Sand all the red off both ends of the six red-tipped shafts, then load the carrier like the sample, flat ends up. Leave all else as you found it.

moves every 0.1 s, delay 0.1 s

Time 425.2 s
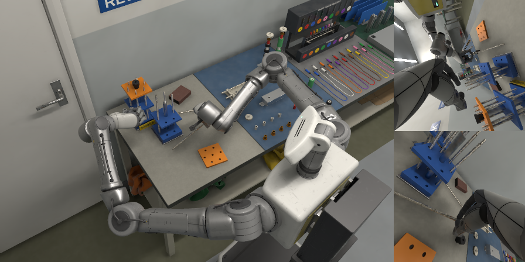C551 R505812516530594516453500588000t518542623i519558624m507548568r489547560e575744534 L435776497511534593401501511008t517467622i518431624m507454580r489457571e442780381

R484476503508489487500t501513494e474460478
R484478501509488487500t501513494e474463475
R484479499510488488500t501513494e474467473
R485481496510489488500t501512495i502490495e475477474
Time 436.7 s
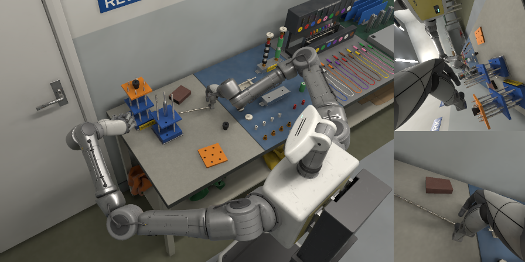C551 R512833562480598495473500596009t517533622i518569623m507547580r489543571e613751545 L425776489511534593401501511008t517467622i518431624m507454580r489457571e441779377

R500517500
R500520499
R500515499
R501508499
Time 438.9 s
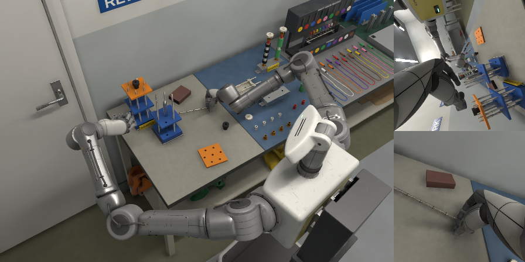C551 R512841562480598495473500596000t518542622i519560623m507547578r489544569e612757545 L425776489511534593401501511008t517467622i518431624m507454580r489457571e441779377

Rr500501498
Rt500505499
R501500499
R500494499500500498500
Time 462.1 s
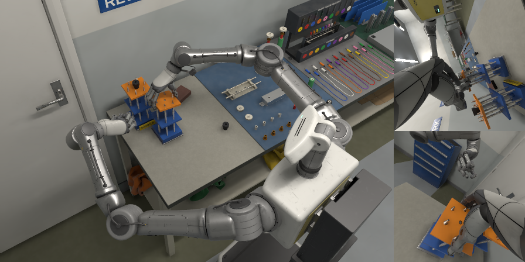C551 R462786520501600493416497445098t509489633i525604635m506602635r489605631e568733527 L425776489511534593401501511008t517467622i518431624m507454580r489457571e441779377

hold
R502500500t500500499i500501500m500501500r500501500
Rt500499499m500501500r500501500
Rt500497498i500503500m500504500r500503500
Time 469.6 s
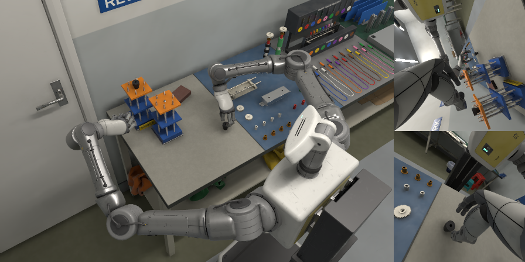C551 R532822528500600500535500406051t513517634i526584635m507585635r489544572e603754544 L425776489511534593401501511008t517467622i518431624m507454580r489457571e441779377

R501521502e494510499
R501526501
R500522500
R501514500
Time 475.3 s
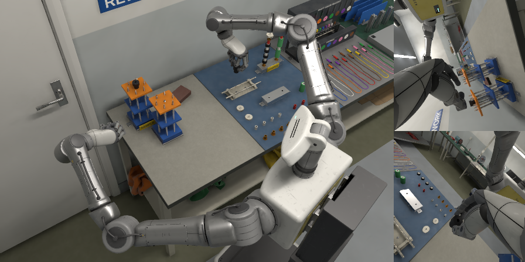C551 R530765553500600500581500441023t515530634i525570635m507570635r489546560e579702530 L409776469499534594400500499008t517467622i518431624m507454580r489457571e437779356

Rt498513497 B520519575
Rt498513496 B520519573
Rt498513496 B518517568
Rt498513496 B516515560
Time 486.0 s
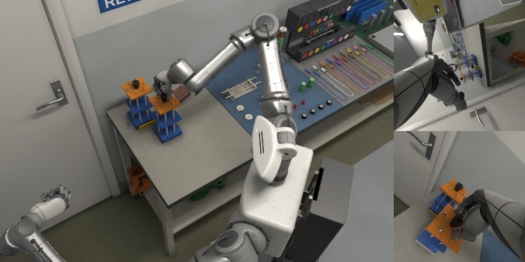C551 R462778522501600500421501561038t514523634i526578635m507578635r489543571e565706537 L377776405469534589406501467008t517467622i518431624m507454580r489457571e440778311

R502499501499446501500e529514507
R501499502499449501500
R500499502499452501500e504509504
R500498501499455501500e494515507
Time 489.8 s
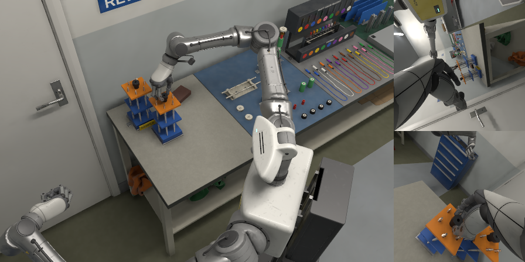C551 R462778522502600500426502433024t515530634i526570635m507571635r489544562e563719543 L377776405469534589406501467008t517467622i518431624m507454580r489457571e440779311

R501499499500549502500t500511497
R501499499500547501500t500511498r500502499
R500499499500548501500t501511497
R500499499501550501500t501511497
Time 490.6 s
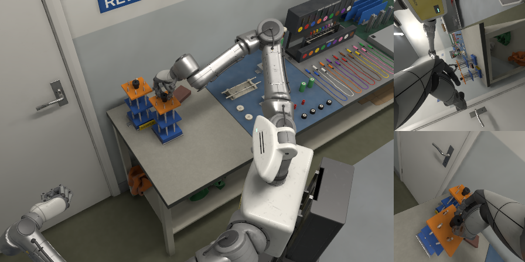C551 R462778522500600499423501564024t515529634i526570635m506570635r489546560e567715542 L377776405469534589406500467008t517467622i518431624m507454580r489457571e440778311

R500499500501554499500t501512497
R500499500501554499500t500512497
R500499500501555498500t500512497e445486476
R500499500500555498500t500512497
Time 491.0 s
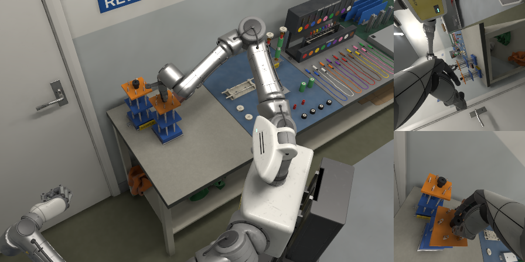C551 R462778522499600499488501599024t515529634i526569635m506570635r489546560e548708536 L377776405469534589406500467008t517467622i518431624m507454580r489457571e440778311

R500499500500554498500t500512497e452486471
R501499499501546499500t500512497e460481469
R501498499501527499500t500512497
Rt500512497m500495498
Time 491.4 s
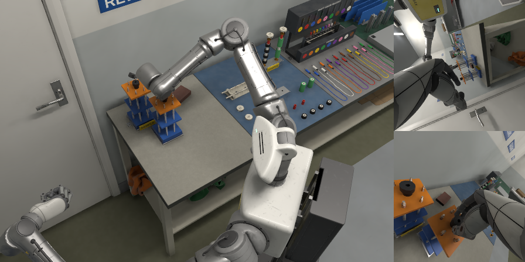C551 R462778522499600500553501585024t515530634i526570635m506571635r489546560e531701525 L377776404469534589406501467008t517467622i518431624m507454580r489457571e440778311

Rt500511497
Rt500511498
Rt500506499i500497500m500497499
Rt500501500i500499500m500499500
Rt500499500i500501500m500501500
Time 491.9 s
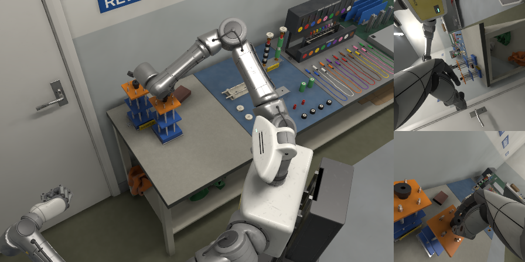C551 R462778522499600500556500583024t515530634i526570636m506571635r489546560e529700523 L377776404469534589406501467008t517467622i518431624m507454580r489457571e440778311

hold
Rt500499500i500501500m500501500
Ri500501500m500501500
Rt499496500i500504500m500504500
Rt499495500i500506500m500506500r500498504
Ri500506500m500504500r500497507
Rr500498508
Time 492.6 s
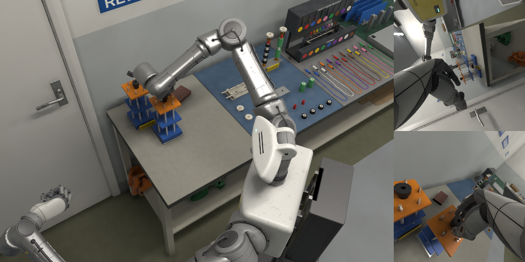C551 R462778522500600500556500583035t514525635i526576636m506577636r489545562e529700523 L377776404469534589406501467008t517467622i518431624m507454580r489457571e440778311

Rr500499506
Rr500500504
R501499500500492500500
R501500501500472500500e515501508
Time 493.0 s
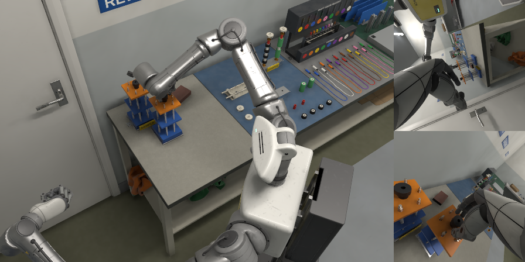C551 R462778522500600500556500583038t514523634i526578636m506578636r489544570e529700523 L377776404469534589406501467008t517467622i518431624m507454580r489457571e440778311

R502499501500455500500r500500501
R503499500500446500500
R503499500500444501500e546512525
R502500500499444501500
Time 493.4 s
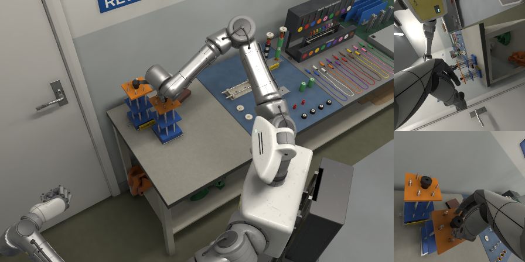C551 R462778522501600500506500600038t514523634i526578636m506578636r489544571e540702529 L377776404469534589406501467008t517467622i518431624m507454580r489457571e440779311

R501499500499444501500
R501500500500444501500
R502499500500444501500e546519514
R502499501499444501500
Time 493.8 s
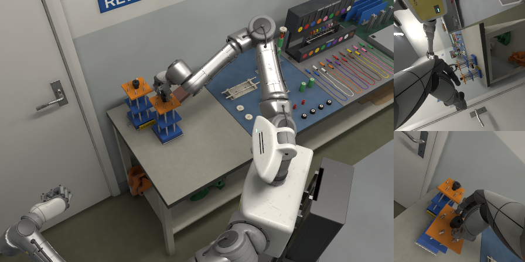C551 R462778522501600500434501575038t514523634i526578636m506578636r489544571e560709538 L377776405469534589406501467008t517467622i518431624m507454580r489457571e440779311

R501498500499445501500
R501498501499450501500
R501499501499453501500
R500499501499455501500
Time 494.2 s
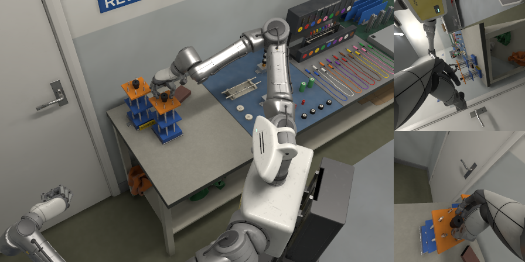C551 R462778522501600501400501501038t514523635i526578636m506578636r489544571e573714541 L377776405469534589406500467008t517467622i518431624m507454580r489457571e440779311

R500498500499456501500e485511505
R500498499499454500500
R501499499499449500500
R500498498499446500500
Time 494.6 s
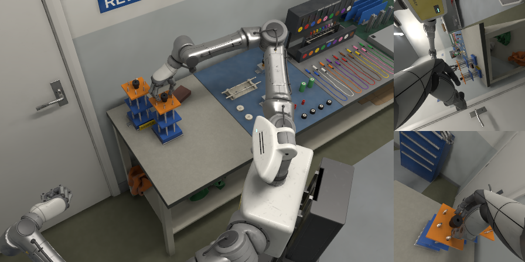C551 R462778523501600501415501448038t514523635i526578636m506578636r489544571e569717543 L377776405469534589406500467008t517467622i518431624m507454580r489457571e440779311

R500499498499444500500
R500499498499444499500e442512495
R501499498499444499500
R501499498500444499500e441510487
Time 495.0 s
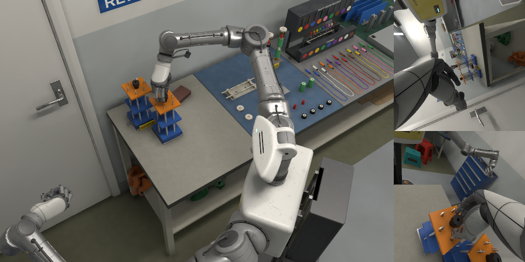C551 R462778523499600501475500403038t514523635i526578636m506578636r489544571e551722543 L377776405469534589406500467008t517467622i518431624m507454580r489457571e440778311

R502500498500443499500e443507483
R501499498501452498500
R501498498501472498500
hold
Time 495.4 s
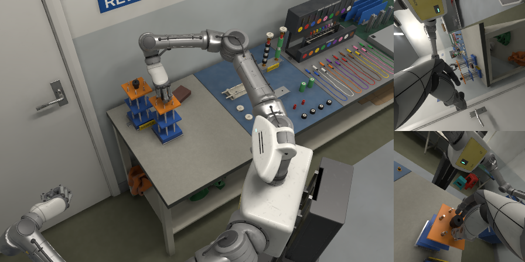C551 R462778522499600500553500415038t514523635i526578636m506578636r489544571e531725537 L377776405469534589406501467008t517467622i518431624m507454580r489457571e440779311

hold
hold
Rt501504500i500496500m500496500
Rt501507500i500493500m500493500
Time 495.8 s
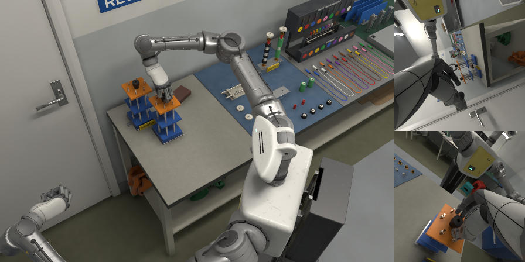C551 R462778522500600500555500417038t514523635i526578636m506578636r489544571e530725537 L377776405469534589406500467008t517467622i518431624m507454580r489457571e440778311

hold
Rt501505500i500494500m500494500
Rt500501500m500497500
Rt500505499i499497499m500498499r500500499
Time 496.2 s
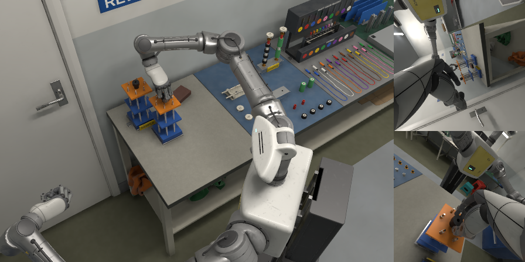C551 R462778522500600500555500417025t515529635i526571636m506570636r489544571e530725536 L377776405469534589406501467008t517467622i518431624m507454580r489457571e440779311

Rt501509497i499496498m500497498r500500497
Rt501511497i499495498m500496498
R501499500500508500500t501512497i499494498m500495498r500500497e501497499
R502499500500528500500t501511498r500500497
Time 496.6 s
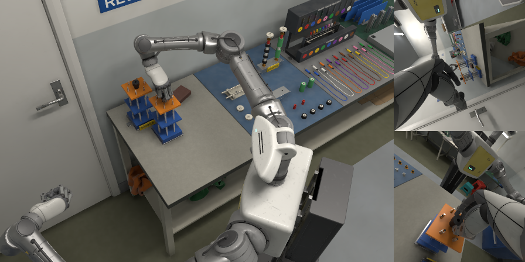C551 R462778522500600500555500416023t515530634i526571635m506570635r489544569e530725536 L377776405469534589406501467008t517467622i518431624m507454580r489457571e440779311

R502499500500546501500t501511497i499493498m500495498r500500497
R502499500500555501500t501512497i499493499r500500497e544492513
R502499500500556501500t501512497r500501497
R502498500500556501500t501512497r500501497
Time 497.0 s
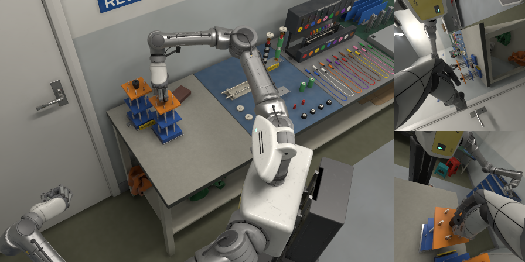C551 R462778522501600501495501400023t515531634i526570635m506569635r489544565e542722540 L377776405469534589406500467008t517467622i518431624m507454580r489457571e440779311

R502499500499556501500t501512497r500501497e549489504
R502499500500556501500t501512497
R502499500500555501500t501512497r500501498
R501499500500551502500t500512497e531489496
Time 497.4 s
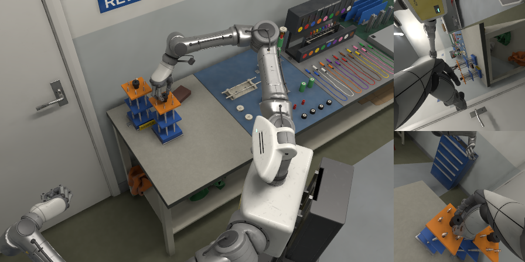C551 R462778522502600501426502433023t515531634i526570636m506569635r489545562e563717542 L377776404469534589406501467008t517467622i518431624m507454580r489457571e440779311

R501499499500548502500t500512497r500501499
R501499498501547501500t500512497r500501499
R501499498501547501500t500512497
R501499498501548501500t500512497
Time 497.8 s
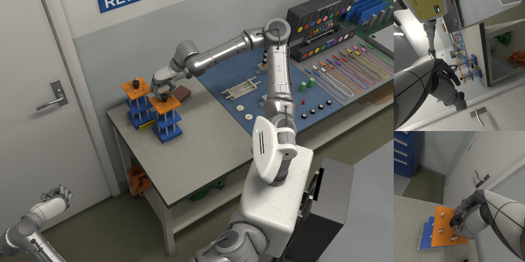C551 R462778522502600500400502495023t515530634i526570636m507569635r489546560e573714541 L377776405469534589406501467008t517467622i518431624m507454580r489457571e439779311

R501499499501552501500t500512497m500496499e479492497
R500499499501555501500t500512497
R500499499501556500500t500512497
R500499499501556500500t500512497e447479484
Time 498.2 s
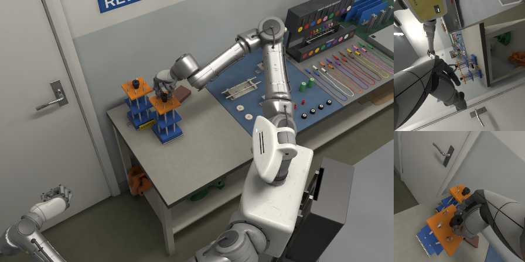C551 R462778522500600499423501563023t515530634i526570636m507569635r489547560e567712540 L377776405469534589406500467008t517467622i518431624m507454580r489457571e440779311

R500499499501556499500t500512497
R500498499501556499500t500512497e442479475
R500499499501556499500t500512497
R500499500501556498500t500512497e446483469
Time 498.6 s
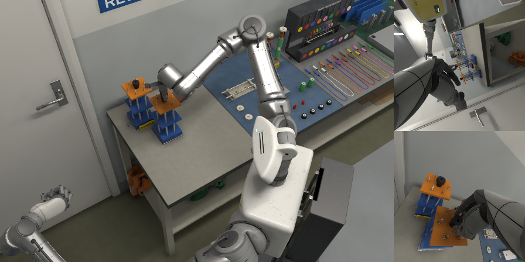C551 R462778522499600499490501600023t515530634i526570636m507569635r489547560e548704533 L377776405469534589406500467008t517467622i518431624m507454580r489457571e440779311

R500498500501556498500t500512497
R500498499501544499500t500513497
R500499499500523499500t500513497
R500498500500507499500t500512497
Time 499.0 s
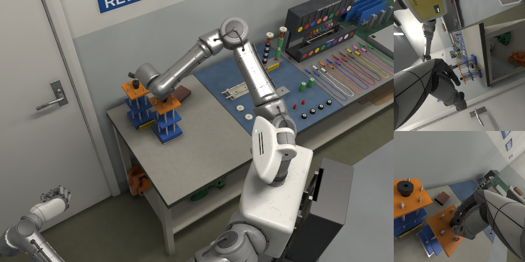C551 R462778522499600500556500583023t515530634i526570636m506569635r489547560e530699522 L377776404469534589406501467008t517467622i518431624m507454580r489457571e440779311

Rt500512497
Rt500512497
Rt500506498i500497499m500498499
Rt500499500i500499500m500499500
Ri500501500m500501500
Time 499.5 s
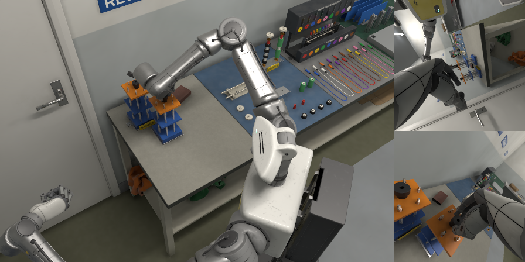C551 R462778522500600500557500582025t515529634i526571636m506570636r489547560e529699522 L377776404469534589406501467008t517467622i518431624m507454580r489457571e440779311

hold
Rt500499500i500501500m500501500
Ri500501500m500501500
Rt499495500i500505500m500505500r500500501
Rt499494500i500507500m500508500r500498505
Rt499496500r500497507
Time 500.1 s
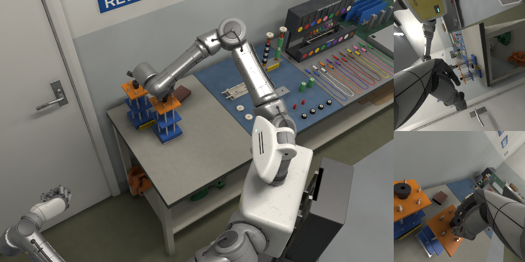C551 R462778522500600500557500582029t515527634i526573636m506573636r489547560e529699522 L377776404469534589406501467008t517467622i518431624m507454580r489457571e440779311

Ri500502500m500503500r500497507
Rr500499506
Rr500500504
R502500501500488500500r500500503e504499502
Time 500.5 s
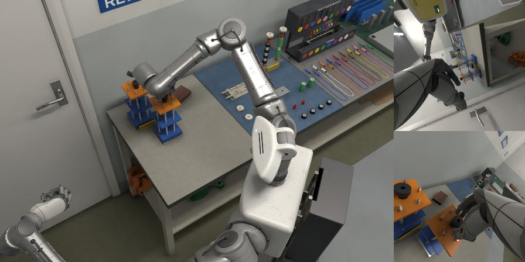C551 R462778522500600500556500583039t514523634i526578636m506579636r489543568e529699522 L377776404469534589406501467008t517467622i518431624m507454580r489457571e440779311

R502500501500468500500
R502499500500452501500
R502499500499446501500
R502499501499445500500e545513525
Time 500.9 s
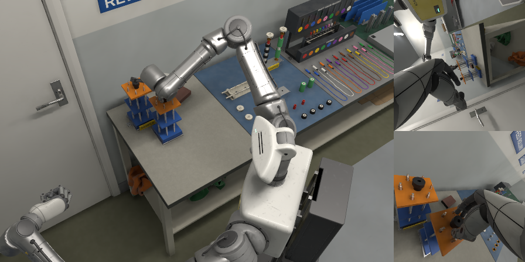C551 R462778522500600500522500598039t514523634i526578636m506579636r489543571e536699526 L377776404469534589406501467008t517467622i518431624m507454580r489457571e440778311

R502500501500444500500
R501500500500445501500
R502500500499445501500e550522519
R502499500499445501500
